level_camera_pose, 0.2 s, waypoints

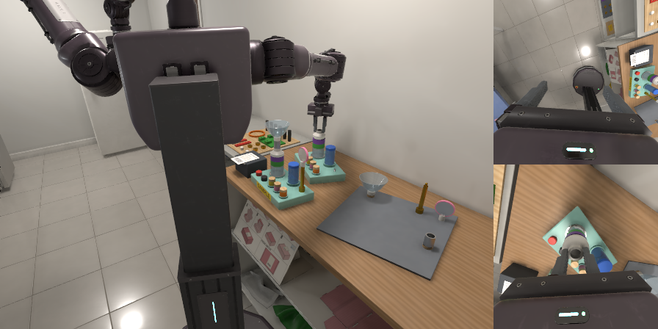R 319 484 1315, 0 100 0, 89 0 -45, 28. L -452 156 1167, 0 100 0, 99 0 12, 110. Base. Camera 662, -2 44 90, 100 5 0
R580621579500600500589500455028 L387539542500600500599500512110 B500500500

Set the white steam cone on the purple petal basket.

R580623579500600500589500454000
